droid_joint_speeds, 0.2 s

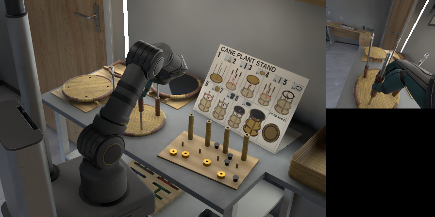R joints -9 35 23 93 41 52 -62, 389 331 176, -46 14 -88, 29 96 0, 14, tips 13 27 105, 17 53 106, 4 54 105. Torso joints 583. Base. Camera -338 -874 1005, 48 70 -53, 83 -56 1

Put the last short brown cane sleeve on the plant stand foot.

[0.02, 0.43, 0.02, 0.00, 0.04, -0.30, -0.33, 1.00, 0.000, 0.000, 0.000, 0.000, 0.000, 0.000, 0.000, 0.000, 0.000, 0.000, 0.000, 0.000, 0.00]
